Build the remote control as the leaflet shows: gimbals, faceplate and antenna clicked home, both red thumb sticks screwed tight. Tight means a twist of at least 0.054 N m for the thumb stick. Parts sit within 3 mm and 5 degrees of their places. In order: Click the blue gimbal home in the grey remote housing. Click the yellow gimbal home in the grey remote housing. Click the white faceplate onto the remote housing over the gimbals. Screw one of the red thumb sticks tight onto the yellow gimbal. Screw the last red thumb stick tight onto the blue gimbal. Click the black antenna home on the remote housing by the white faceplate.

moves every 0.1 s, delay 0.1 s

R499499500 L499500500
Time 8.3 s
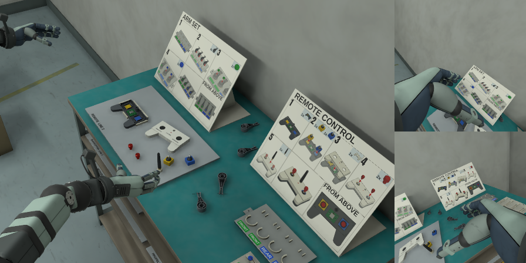C542 R460711447511541591597513482081t513490603i518589604m503590605r489590602e412670345 L385677560596527498501492400081t513510603i518411604m503411605r489410602e345631482

Lm500501500
Li498500500m500516499r500509501
Li496500500m500537488r500536496
Li496500500m501547468r502554473
Li497500500m502536463r502545457
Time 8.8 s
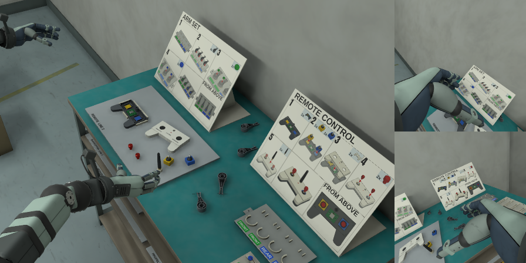C542 R460711447511541591597513482081t513490603i518589604m503590605r489590602e412670345 L386677560596527498501492400069t513510603i514411604m504447594r489445597e345631482

Lm502517472r502522461
hold
Lm500502494
Lm500500496r500500496
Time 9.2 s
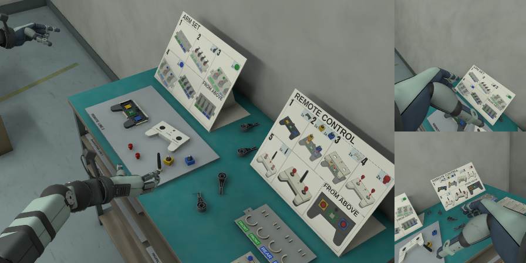C542 R460711447511541591597513482081t513490603i518589604m503590605r489590602e412670345 L386677560596527498501492400061t513511603i513411604m505464565r491467559e345631482

Lr500499497 B500503495
B499512482
B499525465
B499536449
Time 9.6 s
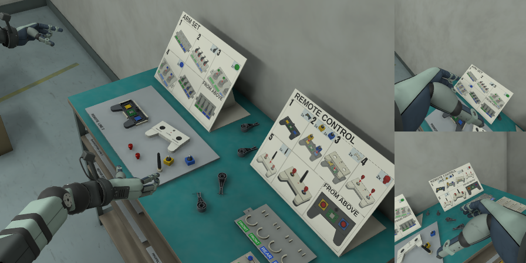C542 R459712444516540590596514477081t513490603i518589604m503590605r489590602e406670346 L390677560596528494496492400061t513511603i513411604m505463563r491466556e345631486

B500543438
B500547432
B500547432
L500499498 B499543438
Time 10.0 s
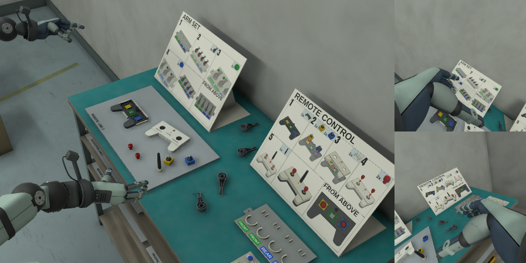C542 R452711439533541585590513459081t513490603i518589604m503590605r489590602e381670351 L406678566593527475477492403061t513511603i513411604m505463563r491466556e349631500

B499535448
B500525462
B500513480
hold
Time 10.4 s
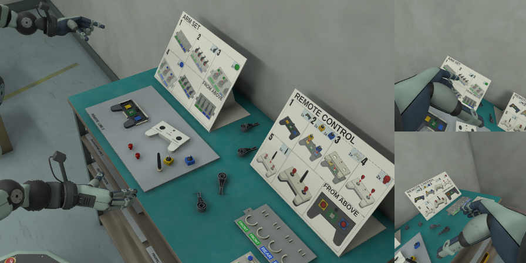C542 R448711435542541581585513449081t513490603i518589604m503590605r489590602e367670356 L417678567589527464465492407061t513511603i513411604m505463563r491466556e352631508

hold
hold
hold
hold
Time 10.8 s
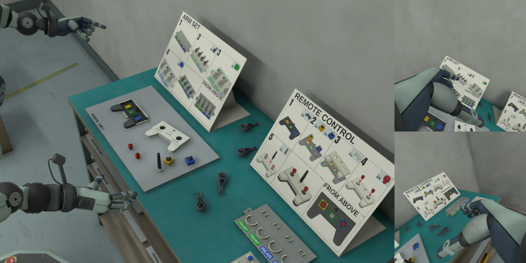C542 R448711434542541581585514449081t513490603i518589604m503590605r489590602e367670356 L417677565590527465466492406061t513511603i513411604m505463563r491466556e352631508

hold
hold
hold
L500500499
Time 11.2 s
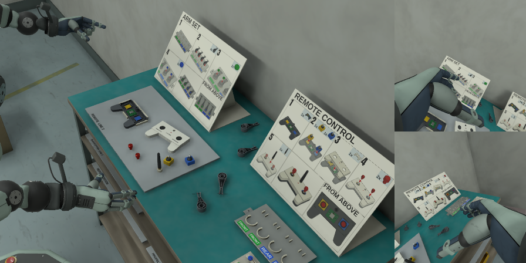C542 R448711434542541581585513449081t513490603i518589604m503590605r489590602e367670356 L417677566590527465466492406061t513511603i513411604m505463563r491466556e352631508

L504506497501502500500t500496501i500503501e510501503
L510513495501503501500t500493501i500507501e534508505
L516518494502505502500t500490501i500510501e558518505
L520522491502505502500t500490500i500510500e553519507
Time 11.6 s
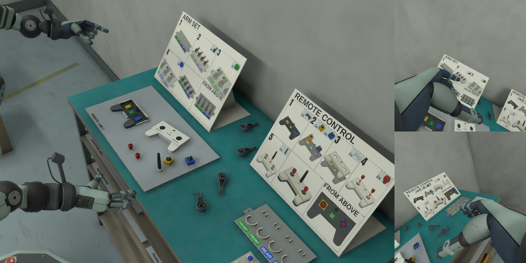C542 R447711434542541581585513449081t513490603i518589604m503590605r489590602e367670356 L421682564587530461462493408051t513504604i513418605m505463563r491466556e365634509

L521524489502506501500t500489500i500510500e532513510
L521529485503507501500t500489500i500510500e517506514
L524534483504509502500t500493500i500506500e510503519
L528536482504510503500t500494500i500506500e508502523
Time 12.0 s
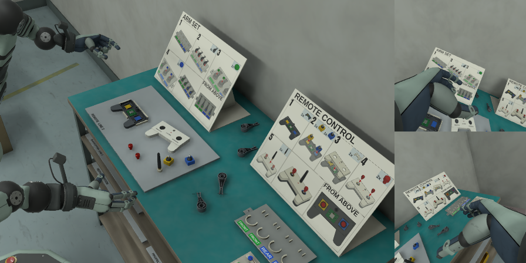C542 R448711434542541581585513449081t513490603i518589604m503590605r489590602e367670356 L431695557582534454453496412033t513492604i513430605m505463563r491466556e374638515

L531537482504510503500e509504525
L531537482504510503500t500497500e518511520
L531537482504510503500t500489499i500512499m500500499r500500499e522515518
L530537482505510503500t500501500i500501500m500501500e526519513
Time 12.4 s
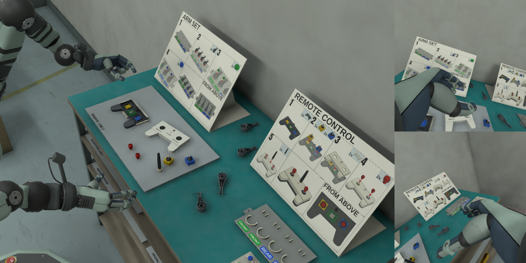C542 R448711434542541581585513449081t513490603i518589604m503590605r489590602e367670356 L445711550573540445440498420025t513487604i513435605m505463562r491466556e381642525

L530536482505510503500t500498500i500503500
L530537482504510503500t500504500i500495500
L530537482504510503500r500500501
L530537482504510503500m500499500
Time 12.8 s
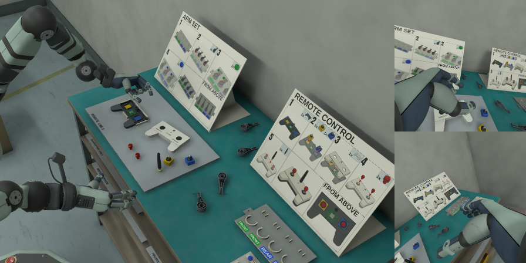C542 R448711434542541581585513449081t513490603i518589604m503590605r489590602e367670356 L458727541562547437429500430025t513487604i513435605m505464563r491466555e393652526

L530536482504510503500
L530536482504510503500
L530536482505510503500e522534491
L531537482505510503500
